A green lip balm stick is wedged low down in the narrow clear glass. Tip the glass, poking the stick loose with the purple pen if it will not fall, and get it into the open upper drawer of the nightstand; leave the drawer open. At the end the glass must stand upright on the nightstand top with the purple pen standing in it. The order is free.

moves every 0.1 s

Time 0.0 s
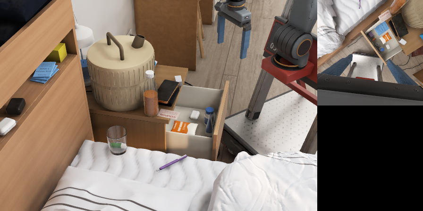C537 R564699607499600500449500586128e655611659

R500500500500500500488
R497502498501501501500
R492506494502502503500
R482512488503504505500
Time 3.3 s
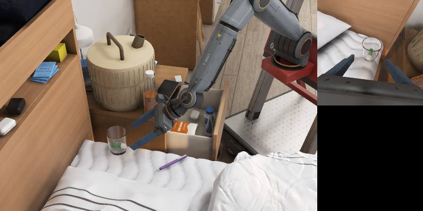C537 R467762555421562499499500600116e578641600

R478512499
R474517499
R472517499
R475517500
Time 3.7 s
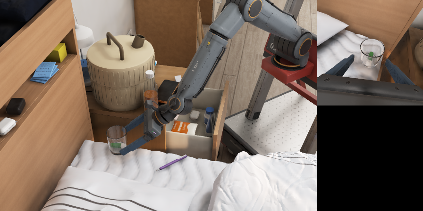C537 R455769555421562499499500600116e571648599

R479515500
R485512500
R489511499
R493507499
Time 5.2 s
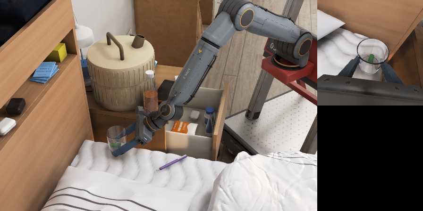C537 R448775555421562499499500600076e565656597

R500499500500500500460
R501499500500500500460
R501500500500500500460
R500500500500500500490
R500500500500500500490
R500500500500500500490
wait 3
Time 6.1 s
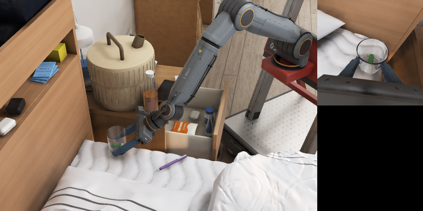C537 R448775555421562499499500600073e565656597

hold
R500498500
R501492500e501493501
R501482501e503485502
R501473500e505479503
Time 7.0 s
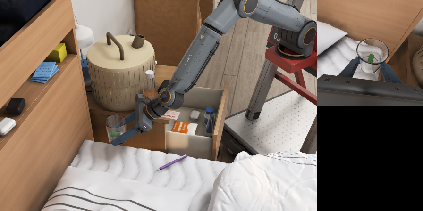C537 R449760555421562499499500600073e567644599

R499479500e502483501
R499484500e501487500
hold
hold
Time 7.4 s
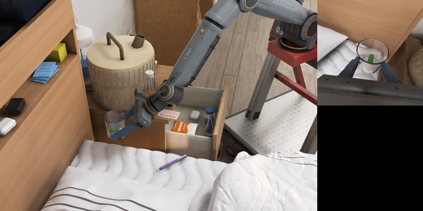C537 R448755555421562499499500600073e568639599

R500499500
hold
hold
R507498501500502501500
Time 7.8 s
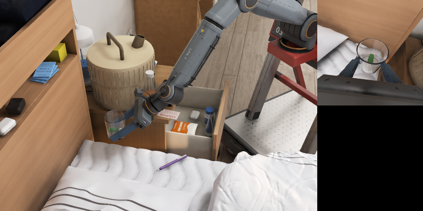C537 R448755555421562499499500600073e568639599

R515497503501505501500
R530494506501509500500
R541492510502512499500
R552491514502513499500
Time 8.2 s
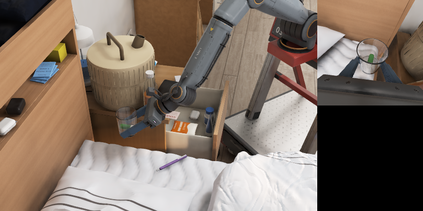C537 R462753557422562511513499599073e574635597

R557491517502512498500
R558489520502511497500
R557489523501511496500
R556491526500511495500
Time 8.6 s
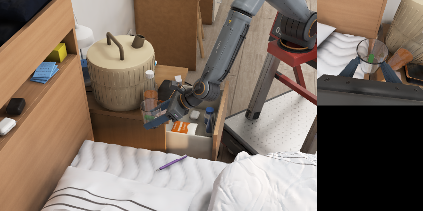C537 R483750564426564522526497597073e585624596

R554492530499510494500
R552495535498511493500
R550498539497512491500
R548503542495514489500
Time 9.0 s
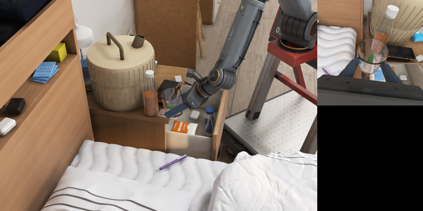C537 R504748578436571530539496592073e595614603

R547506545494516487500
R545510548492518485500
R543512547491520483500
R541515545489523482500
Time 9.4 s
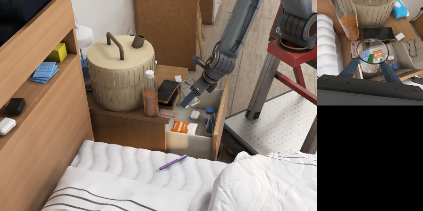C537 R525752598464587534563496578073e599606613

R539516541487524481500
R535516536484524481500
R531515530482524481500
R524515524481523482500
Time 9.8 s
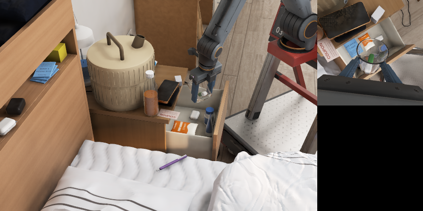C537 R539759612498598518584492554073e596603626

R519513519480522484500
R514511515478521486500
R510510512476519488500
R506508509475518490500
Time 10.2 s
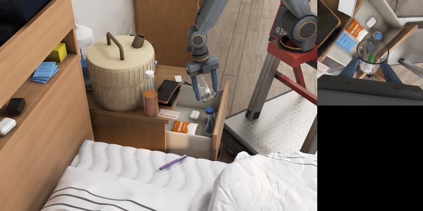C537 R545764618518597483594488532073e588605639

R503506508474517493500
R500505506472516496500
R497503505471516500500
R494501505471516503500
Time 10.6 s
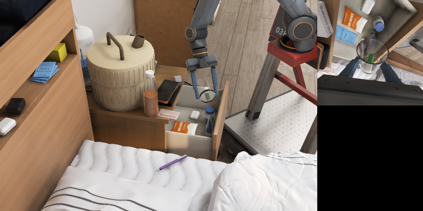C537 R545766621512581443599494513073e578611655

R493499506470517506500
R491498506471518508500
R490496507473520508500
R488495510474521508500
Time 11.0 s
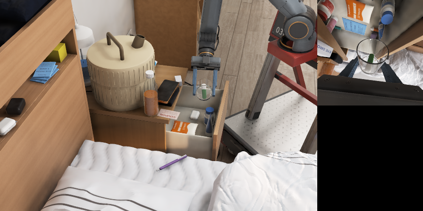C537 R541765624485552416599505486073e569622675

R488496513475522507500
R489497515477522505500
R491498515480520503500
R493499512485515502500
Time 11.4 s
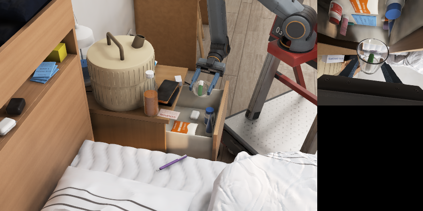C537 R536765630456523413590503456073e562641694

R496500508490510501500
R498500504
hold
hold
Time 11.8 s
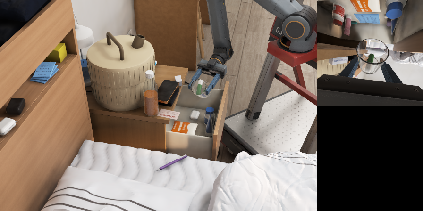C537 R536765632451517414587501451073e560648699

hold
hold
hold
hold
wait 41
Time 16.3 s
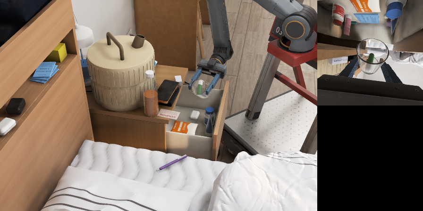C537 R536765632451518414587501451073e560647698

hold
hold
hold
hold
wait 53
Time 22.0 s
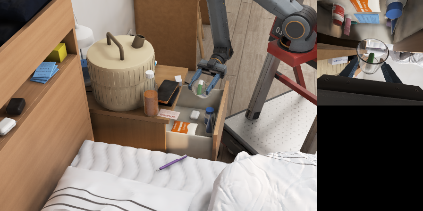C537 R536765632451518414587501451073e560647698

hold
hold
hold
hold
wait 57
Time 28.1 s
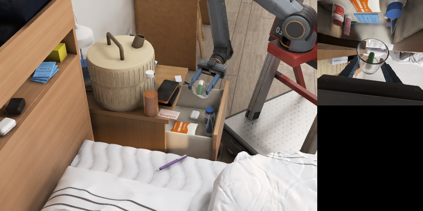C537 R536765632451518414587501451073e560647698

hold
hold
hold
hold
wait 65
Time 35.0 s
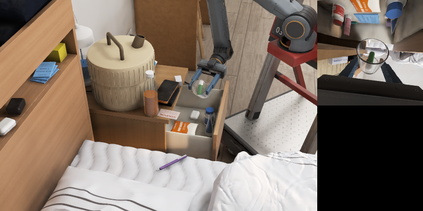C537 R536765632451518414587501451073e560647698

hold
hold
hold
hold
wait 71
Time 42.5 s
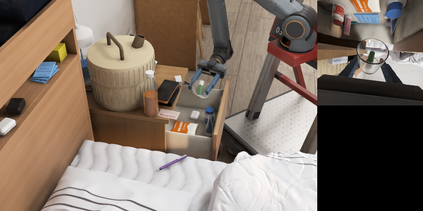C537 R536765632451518414587501451073e560647698

hold
hold
hold
hold
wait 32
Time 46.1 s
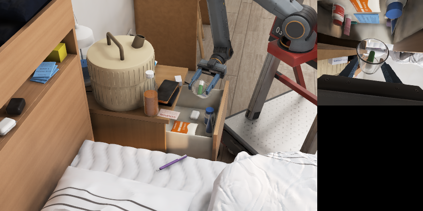C537 R536765632451518414587501451073e560647698

hold
hold
hold
hold
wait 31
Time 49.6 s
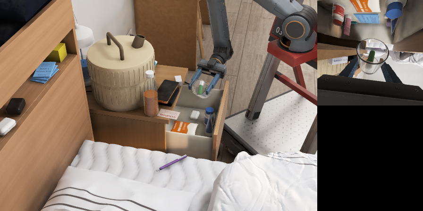C537 R536765632451518414587501451073e560647698

hold
hold
hold
hold
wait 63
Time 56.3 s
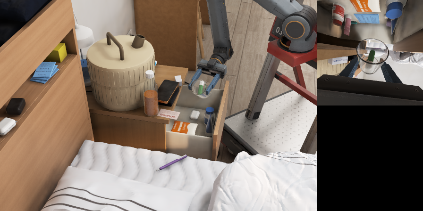C537 R536765632451518414587501451073e560647698

hold
hold
hold
hold
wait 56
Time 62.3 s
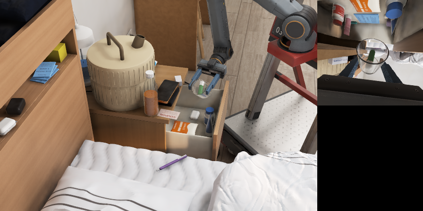C537 R536765632451518414587501451073e560647698

hold
hold
hold
hold
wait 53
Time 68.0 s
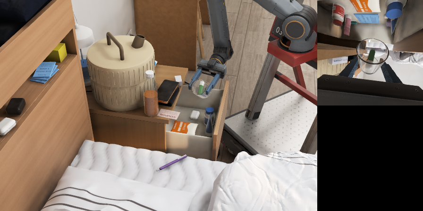C537 R536765632451518414587501451073e560647698

hold
hold
hold
hold
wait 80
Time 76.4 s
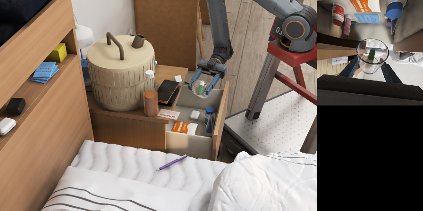C537 R536765632451518414587501451073e560647698

hold
hold
hold
hold
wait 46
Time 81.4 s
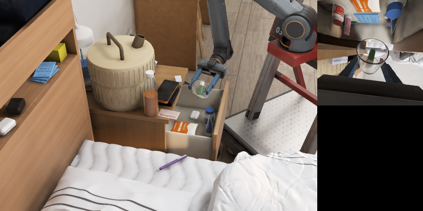C537 R536765632451518414587501451073e560647698

hold
hold
hold
hold
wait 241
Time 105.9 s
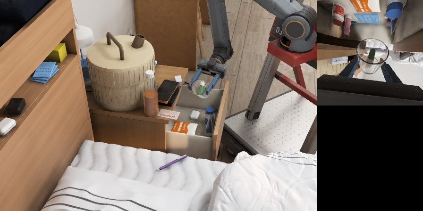C537 R536765632451518414587501451073e560647698

hold
hold
hold
hold
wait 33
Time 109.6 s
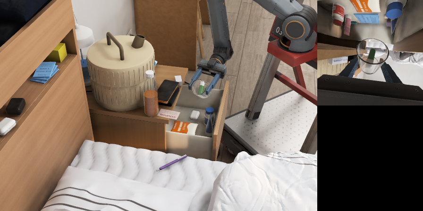C537 R536765632451518414587501451073e560647698

hold
hold
hold
hold
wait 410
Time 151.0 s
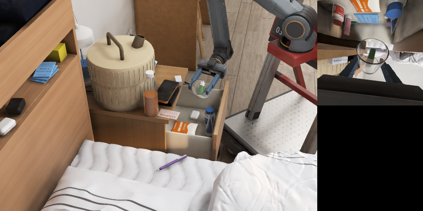C537 R536765632451518414587501451073e560647698

hold
hold
hold
hold
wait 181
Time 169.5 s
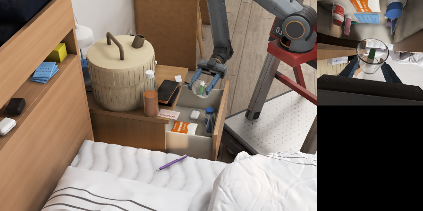C537 R536765632451518414587501451073e560647698

hold
hold
hold
hold
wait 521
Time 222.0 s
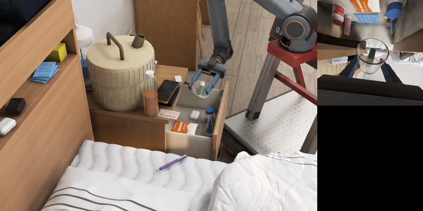C537 R536765632451518414587501451073e560647698

hold
hold
hold
hold
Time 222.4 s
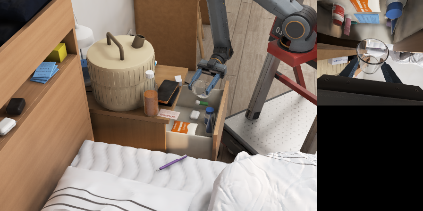C537 R536765632451518414587501451073e560647698

hold
hold
hold
hold
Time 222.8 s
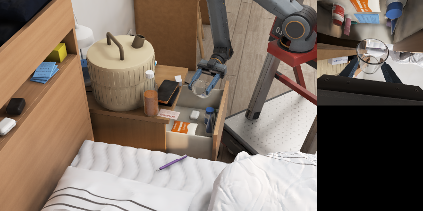C537 R536765632451518414587501451073e560647698

hold
hold
hold
R503498502503499500500
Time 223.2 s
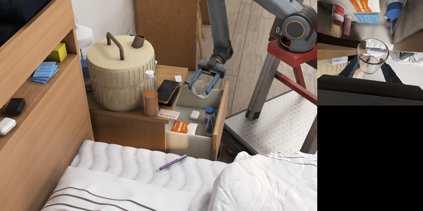C537 R536765632452518414587501451073e560647698

R507497505509497500500
R511495509517493501500
R513495513524490502500
R512494519529488503500
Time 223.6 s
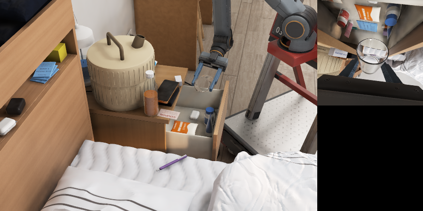C537 R540763635458536416591512460073e569632695

R508493523532487504500
R502491525534487506500
R497489526534488507500
R492486527534489507500
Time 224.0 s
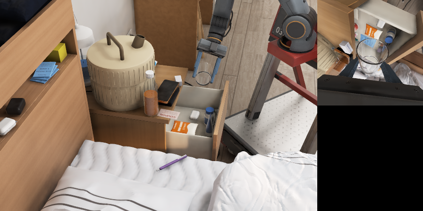C537 R541760645468569435594531486073e587609679

R488484528534490508500
R483483528534491509500
R480484527534492509500
R477485526535493509500
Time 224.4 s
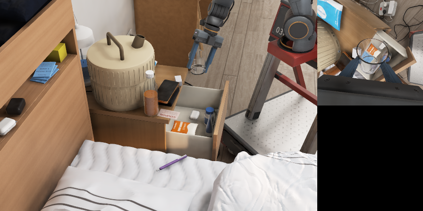C537 R534753658464590474589541520073e605597663

R475486525533494509500
R480490518525495507500
R487495511517497503500
R490498508513498502500
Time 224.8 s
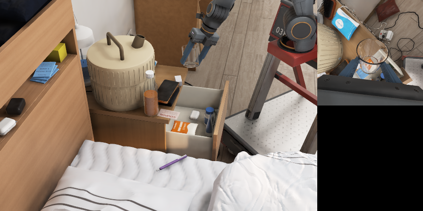C537 R527750665458591502584538539073e610594656

R489497507512498502500
R489498507511498502500
R489498507513498502500
R483499510520496503500
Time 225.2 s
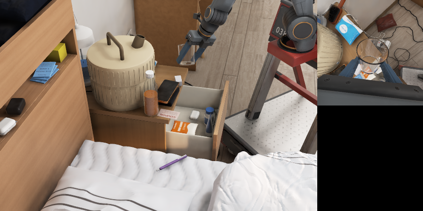C537 R522749668456588518582532548073e608595653

R476501512528495503500
R472506510532494503500
R473509507532494503500
R476513503527494503500
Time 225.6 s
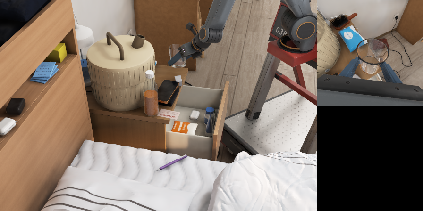C537 R511752672450571549576509564073e591603644

R482517499521495502500
R489518498512497502500
R495518498506498501500
R499514500
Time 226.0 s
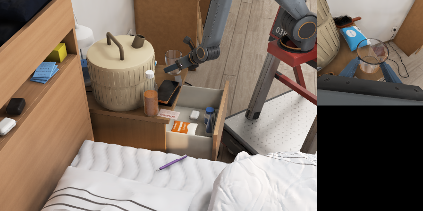C537 R507759672447562558574500567073e576614637

R500510500
R500506500
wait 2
R500502500500500499531
R500501500
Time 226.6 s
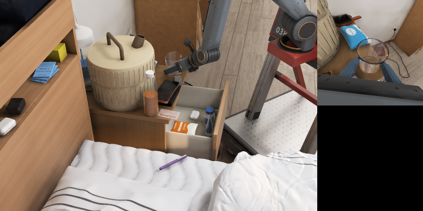C537 R507761672447562558574501568073e573616636

R500500500
hold
hold
hold
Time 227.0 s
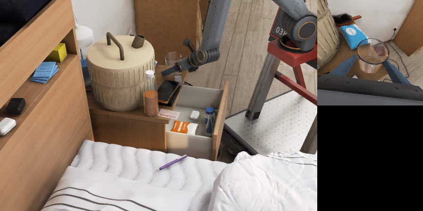C537 R507762672447562558574500568104e573616636

hold
R503496497
R507491493
R512482487
R516476483
